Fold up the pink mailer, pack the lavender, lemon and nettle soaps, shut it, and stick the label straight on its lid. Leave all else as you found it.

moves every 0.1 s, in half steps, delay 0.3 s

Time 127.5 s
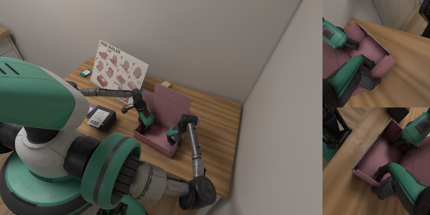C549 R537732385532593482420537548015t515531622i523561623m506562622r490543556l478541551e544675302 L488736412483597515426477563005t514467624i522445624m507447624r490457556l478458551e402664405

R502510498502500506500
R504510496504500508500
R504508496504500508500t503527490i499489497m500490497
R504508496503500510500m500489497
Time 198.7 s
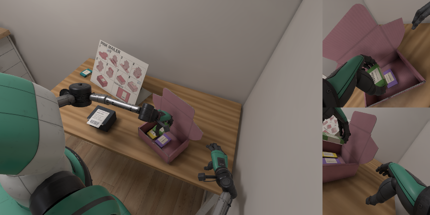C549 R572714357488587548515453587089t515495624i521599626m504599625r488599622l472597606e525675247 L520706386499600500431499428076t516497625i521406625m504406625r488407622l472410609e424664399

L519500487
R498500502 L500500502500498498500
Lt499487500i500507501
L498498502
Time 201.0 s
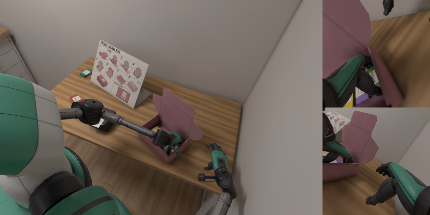C549 R571714357489587548515454587089t515495624i521599626m504599625r488599622l472597606e525675247 L532736380500600500428500431078t515498624i521405625m504405625r488406622l472409609e433674386

Li500498500m500498500r500497500l500493497
Ll500493497
Ll500495498
hold
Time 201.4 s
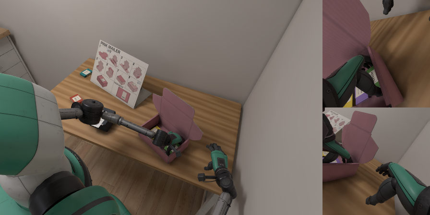C549 R571714357489587548515454587089t515495624i521599626m504599625r488599622l472597606e525675247 L532737380500600500428500431087t515503624i521401625m504401625r488402622l472407608e433674386

hold
L500494500
L500466500
L500434500
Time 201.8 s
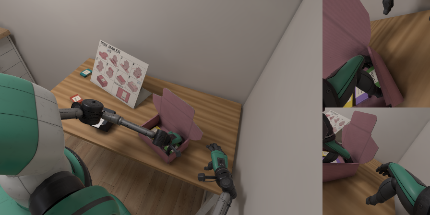C549 R571714357489587548515454587089t515495624i521599626m504599625r488599622l472597606e525675247 L532737380500600500428500431088t515505624i521401625m504401625r488401622l472401605e433674386

L500408500
L496398500500502500500e501462526
L486416503502512498500e486466533
L475444511502522498500e468478540
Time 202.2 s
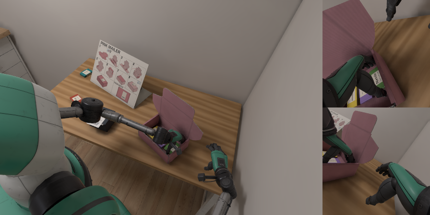C549 R572714357489587548515454587089t515495624i521599626m504599625r488599622l472597606e525675247 L532727380500600500428500431088t515505624i521401625m504401625r488401622l472401605e433670389

L467470516502528498500
L463486520502534496500
L461490524502536494500
L459494524502536494500
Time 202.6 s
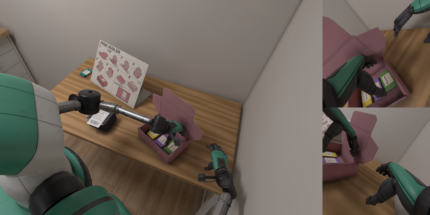C549 R572714357488587548515453587089t515495624i521599626m504599625r488599622l472597606e525676247 L529712381502600501421502439088t515505624i521401625m504401625r488401622l472401605e427665397

L459494524502536494500
L459494526502536494500
L456496528502534494500
L456496530500534496500
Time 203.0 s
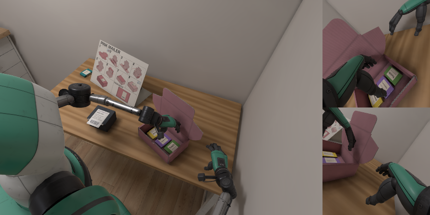C549 R571714357489587548515454587089t515495624i521599626m504599625r488599622l472597606e525675247 L520710386506600503408507462088t515505624i521401625m504401625r488401622l472401605e412664405

L456496530500536496500e437474523
L456496530500536494500
L454498528498536494500
L456496528498536494500
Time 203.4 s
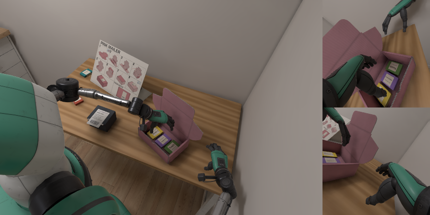C549 R571714357488587548515453587089t515495624i521599626m504599625r488599622l472597606e525676247 L511709392511599502402511487088t515505624i521401625m504401625r488401622l472401605e398661410

L458496528498536494500
L460500528498536494500
L462502528498536494500
L464502528498536494500
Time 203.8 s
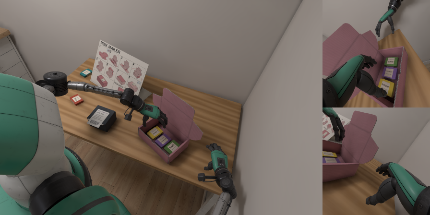C549 R571714357489587548515453587089t515495624i521599626m504599625r488599622l472597606e525676247 L502708398516599498402516513088t515505624i521401625m504401625r488401622l472401605e387657412

L466504528498536496500
L468506530496538496500
L472510531496538494500
L474512531496536494500
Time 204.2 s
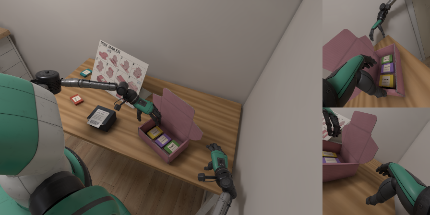C549 R571714357489587548515454587089t515495624i521599626m504599625r488599622l472597606e525676247 L494708404519598492410521537088t515505624i521401625m504401625r488401622l472401605e381657412

L478516533496536496500e528510498
L482520533496534496500e536508498
L491514520498522496500
L498506506
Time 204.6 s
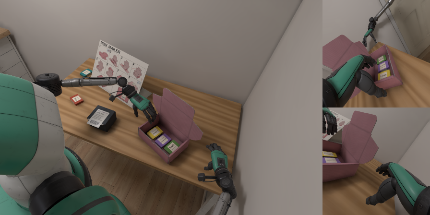C549 R571714357489587548515454587089t515495624i521599626m504599625r488599622l472597606e525675247 L488710410520597484424525559088t515505624i521401625m504401625r488401622l472401605e384661411

hold
hold
hold
Lt517490502i501492498m500497500r500499500
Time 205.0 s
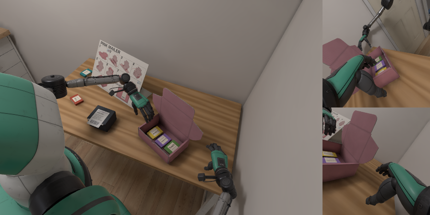C549 R572714357489587548515454587089t515495624i521599626m504599625r488599622l472597606e525675247 L486713414520596480433528568088t515505624i521401625m504401625r488401622l472401605e388661410

Lt545467496i502480492m500486499r499491498l499498499
Lt556439479i504469484m500466492r498479494l495491495
Lt537421460i505466476m500456482r497469487l492484489
Lt501425454m501464480r496471484l490481484
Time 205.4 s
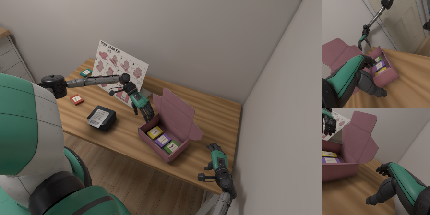C549 R571714357489587548515454587089t515495624i521599626m504599625r488599622l472597606e525675247 L486713414520596481432528568087t526499626i522396624m504399625r488400622l472401605e388661410

Lt483451469m501484488r497478484l493486487
Lt480478487i500496495m500493493l496492491
Lt489493498r499493493l498497496
Lt494497500m500497497l499498497
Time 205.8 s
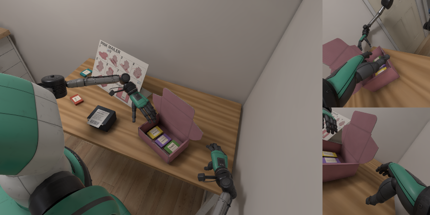C549 R571714357489587548515454587089t515495624i521599626m504599625r488599622l472597606e525675247 L486713414520596481432528568039t573409580i527359600m504351607r484365607l463383593e388661411

Rt516508502i501507498m500503500r500501500
Rt546536496i502518493m500514499r499509498l499504498
Rt557564478i504535480m500534492r498520495l496508495 Lt501500500
Rt536581459i505535476m500545481r496535484l491519487 Lt501500500
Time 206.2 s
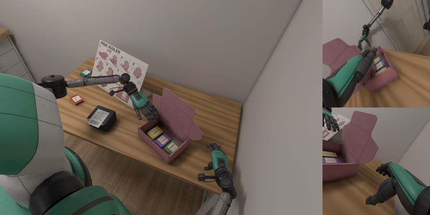C549 R571714357489587548515454587089t516495624i521599626m504599625r488599622l472597606e525675247 L486713414520596481432528568030t557396574i527357597m504347602r482355598l460378586e388661411

Rt497574455i504522482m500536480r497529484l490520484
Rt481546471i502508492m500516489r497522483l492517484 Lt501500500
Rt487520486i501504495m500507493r498511490 Lt499500500
Rt492507495r499507493
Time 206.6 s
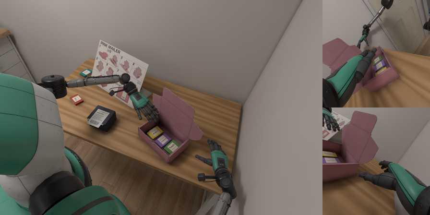C549 R571714357489587548515454587055t578570596i526637604m504642613r484628612l466610598e525675247 L486713414520596481432528568030t557396574i527357597m504347602r482355597l460377585e388661411

Rt494503499 L500506500t499500500
R496498498t495502500i500501499r500501499 L500538498t501500500
R494496496t498501500 L500574498t498499500
R496498496500502500500 L500590496t498499500
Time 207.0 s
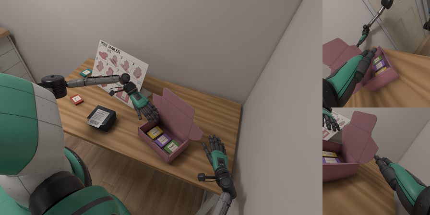C549 R571714357489587548515454587031t559602574i527643597m504653602r482644598l461620589e525675247 L486713414520596481432528568030t557397574i527357597m504347602r482355597l460377585e388662410

L498588496t499500500
L498566498e517522489
L500542500e512510493
L502526500500500500500
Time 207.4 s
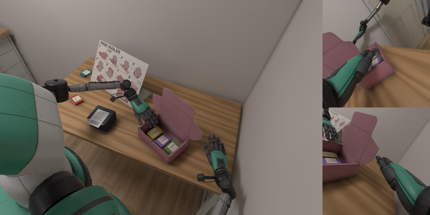C549 R571714357489587548516453587030t556604574i527644596m504654602r482645597l461620589e525675245 L486728413519596480432528568029t555396574i527357597m504347602r482355597l460377585e391669407

R496498502 L498528498t499500502
R481500521 L498534498t499501503
R464500536 L500538498t499502506
R457502526 L498534500t500504508
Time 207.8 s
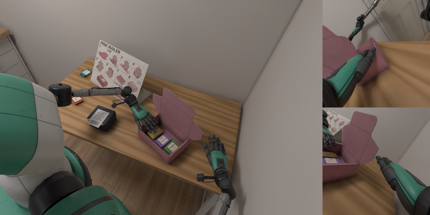C549 R571714356489587548516453587030t556604574i527644596m504654602r482645597l461620589e525675245 L486736413520596479432529568028t556394570i527357597m504347602r482355597l460377585e394671406

R458502504 Lt499505510
R461504484 Lt498505511
R461506474 Lt500506512l500501501
R457508472 Lt499506513
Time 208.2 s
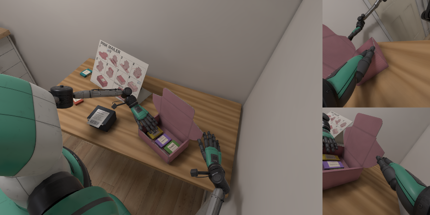C549 R563714361489587548516453587030t556604574i526644596m504654602r482645597l461620589e524675244 L486737413521595477433531567026t556392567i527357597m504347602r482355597l460377585e395672405

R455510476i503499501 Lt498507513
R453512481 Lt499507513
R453512489 L498534502t499508514
R452510501i503499501e503482484
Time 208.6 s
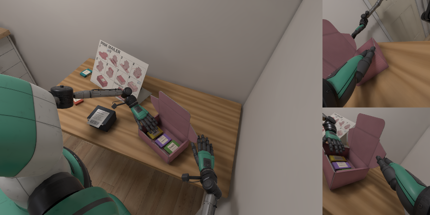C549 R554715355489587549517453587030t556604574i525644596m504654602r482645597l461620589e522672235 L486737413521595476433532567027t556393568i527357597m504347602r482355597l460378585e396672405

R451506513 Lt500508513
R456500528i504499501 Lt500508513
R462494540 Lt500509513
R471488550
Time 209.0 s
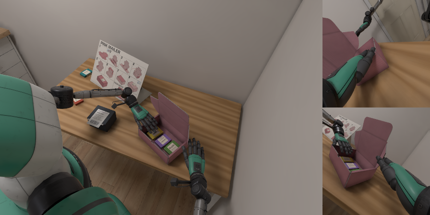C549 R544717353489587549517453587030t556604574i526644596m504654602r482645597l461620589e522669231 L487737413521595476433532567027t556394570i527357597m504347602r482355597l460378586e396672405

R485488545i504499501 Lt499508513
R522494497 Lt501508513
R555500443498498500500m502500500 L494530502t501509513
R575502414 L494508502t498508514
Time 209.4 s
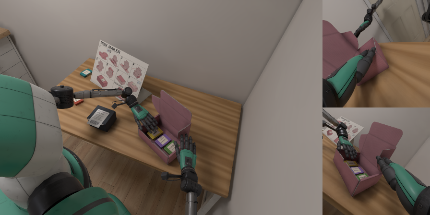C549 R536715360489587549517453587029t556604574i528643597m503654602r482645597l461620588e524671236 L487737413521595476433532567028t556395570i527357597m504347602r482355597l460378586e396672405

R569502420i499501500 L494484504512498503500t498508513
R541506452498488496500i498501499 L491470510508494500500t499506510
R509508488496474492500i497500500 L483464519504486498500t501505506
R490510507494468492500i498500500 L474466529498476496500t501501501e441480509
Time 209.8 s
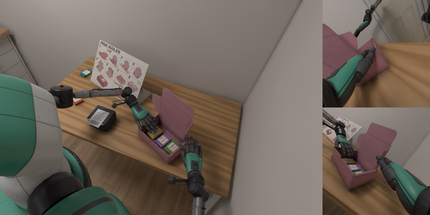C549 R547715348489587548516454587029t556604574i530643597m505654602r482645597l461620588e522666227 L486735412520595477432531567030t555396575i527357597m504347602r482355597l460378586e393671406

R485510509494466492500 L466474534492468494500t501496493e436482504
R484510507494466492500 L464482536490464493500t501494492
R486510507495468490500 L466484538490462493500
R485512509495468490500 L466484538490462493500t500498497
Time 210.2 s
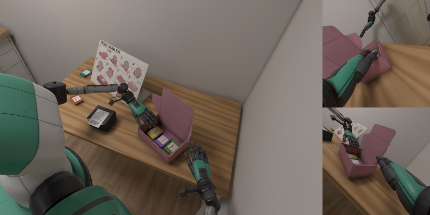C549 R549717345485589543497456590030t556604574i527643597m505654602r482645597l461621588e522670231 L482728417524595480424531557035t555402583i527357597m504347602r482355597l460378586e382667408

R485512511494466492500 L464484536490464493500
R485512511494466492500 L464484536490464493500
R485512511494468492500 L466486536488464495500
R485512513495468490500 L468484538488464495500
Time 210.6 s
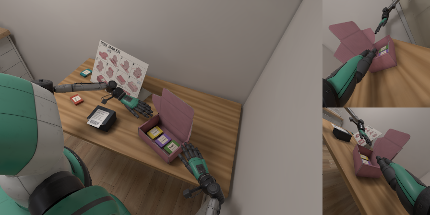C549 R545720347481592534469461587030t556604574i527644597m505654602r482645597l461621588e523674239 L474724426535592482413539528030t555396575i527357597m504347602r482355597l460378586e369665406

R483514517495468490500 L474484539490464493500
R483518523494468492500 L491482546490464493500
R482522533494468492500 L517480551490468495500e506494506
R483532555496478494500 L555480549494480498500e545506518
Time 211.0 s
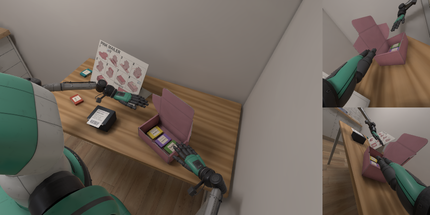C549 R542722349480594527449467579030t556604574i527644597m505654602r482645597l461621588e525676249 L468721434542589485410543504029t555396575i526357597m504347602r482355597l460378586e359661404

R486538569498488496500 L582484543e571516522
R491526548 L561490525500498500500e555512515
R497510518 L524496507
L500496498
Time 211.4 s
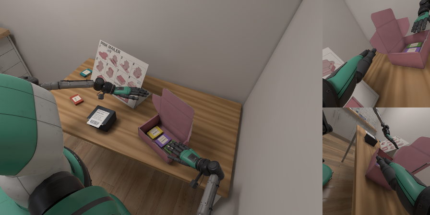C549 R538728358480596520433472569030t556604574i527644597m505654602r482645597l461621588e525678265 L475717444548587488413546485029t555396575i526357597m504347602r482355597l460378586e366662407

hold
hold
hold
L502502502
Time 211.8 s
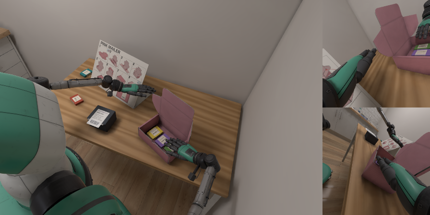C549 R538730362481596520432472568030t556604574i527644597m505654602r482645597l461621588e525679268 L481716446548587488413546484029t555396575i526357597m504347602r482355597l460378586e369663407

R502500500 L500502502
hold
hold
hold
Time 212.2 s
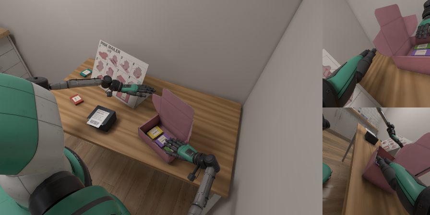C549 R538730362481596520432472568030t556604574i527644597m505654602r482645597l461621588e525679268 L481716446548587489413546484029t555396575i526357597m504347602r482355597l460378586e369663407

hold
R500514500 L498500502
R498526500500498500500 L496500504
R496530500
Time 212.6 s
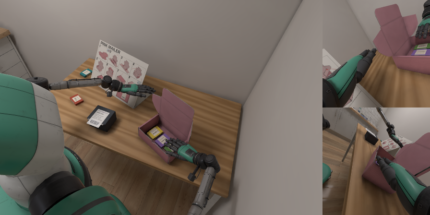C549 R538730362481596520432472568030t556604574i527644597m505654602r482645597l461621588e525679268 L480716446548587489413546484029t555396575i526357597m504347602r482355597l460378586e369663407

R498528500 L502500498
R498532498 L521500479
R498538498l499502498 L536500462
R498538496l499501498 L526502455
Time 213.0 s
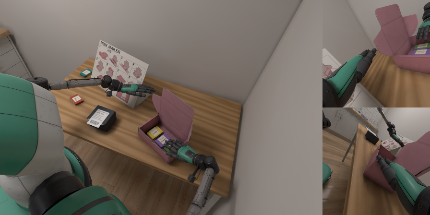C549 R538734363479596521432471567028t555606571i527644597m505654602r482645597l461621587e524680270 L480716446548587489413546484029t555396575i526357597m504347602r482355597l460378586e369663407

Rt501497506l499501498 L504504458
Rt501496508l499501498 L482506463i500500501
Rt501495509l499499500 L472508460500500500500
Rt501494511 L472510458i503501501
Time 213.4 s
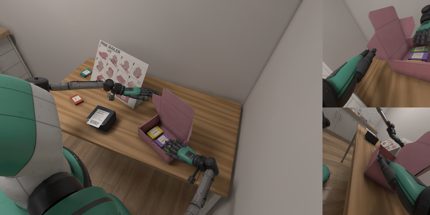C549 R538735363478595522433469567026t555608567i527644597m505654602r482645597l460624584e523681271 L484716438548587489413546484030t555396575i525357597m504347602r482355597l460378586e368662407

Rl500499501 L476512455i503500500
Rt500494512l501500501 L483512453
Rt500493512 L489512451i503501501
Rt501492513 L501510452e492484502
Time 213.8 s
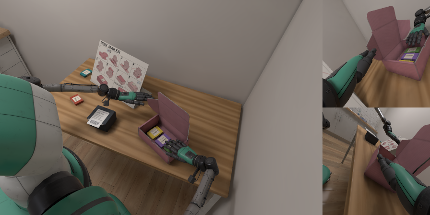C549 R537735363477595521433469567027t556607568i527644597m505654602r482645597l459623584e523680271 L478718429549587489413547483030t555396575i525356596m504347602r482355597l460378586e360660405

Rt501492512 L513506451i503503502
Rt501492512 L528500457i503502502
L540498462i504502502
Rt499492512 L548492471
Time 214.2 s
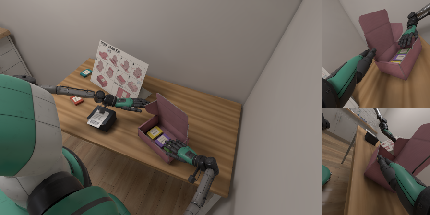C549 R537735363476595521433468567027t555606570i527644597m505654602r482645597l460623585e523680272 L477719418549587489413547483030t555396575i525356596m504347602r482355597l460378586e358658405

L543488484i504502502
Rt502491513 L507492514i503502502
Rt504491513 L464498538e459520480
Rt502491513 L435502555i500499500
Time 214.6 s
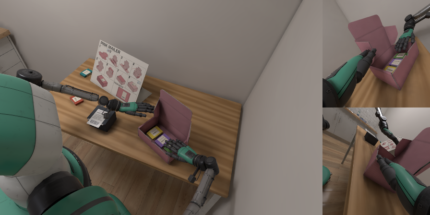C549 R537735363476595521433468567028t556605571i527643597m505654602r482645597l460623585e523680272 L485718412549586489413547483029t555396575i528358598m504347602r482355597l460378586e366652410

Rt498493512 L424500566i499499499
Rt498493513 L428500566i498499499
Rt499493512 L458500542i498499499
Rt501492512 L487502517
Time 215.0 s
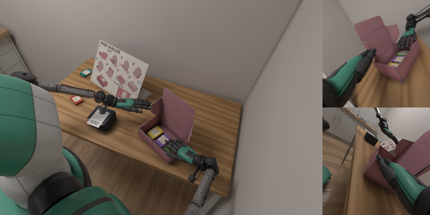C549 R537734363476595521433468567028t555605571i527644597m505654602r482645597l460623585e523680272 L473717421548587489413546484029t555396575i529358598m504347602r482355597l460378586e355656404

Rt502492511 L502502506
Rt503492511
hold
Rt502492511
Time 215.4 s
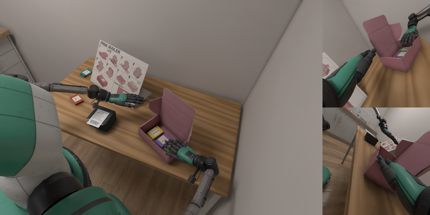C549 R537735363476595521433468567028t555606571i527644597m505654602r482645597l460623585e523681272 L467717427548587489413546484030t555396575i527356597m504347602r482355597l460378586e351656402

Rt502492511
hold
Rt501492512
L506502500
hold
Rt500492512 L504502502
hold
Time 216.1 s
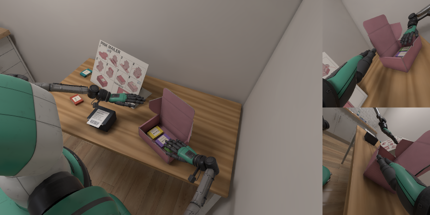C549 R537735363476595521433468568028t556605571i527643597m505654602r482645597l460623585e523680272 L467717427548587489413546484030t555396575i527357597m504347602r482355597l460378586e352656402

hold
R500514494t499492512e505494484 L525496515506504500500
R500486494t499492513 L552486535514508501500
R493464488499504490500t502492511 L571480548518510501500
R479448475502512494500t502493508 L573480550516508501500
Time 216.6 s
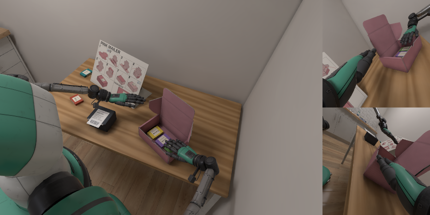C549 R537734363476595520433469568029t555604573i527644597m505654602r482645597l460623585e524680271 L469717428548587490413547486030t555396575i527357597m504347602r482355597l460378586e353657403

R470430454506520500500t500499502 L576478538514508501500
R469420436506528502500t499505494 L577478524514506501500
R490414435506532504500t499506492 L557484513510504501500
R519410443508534506500t500505492e503440400 L524494505
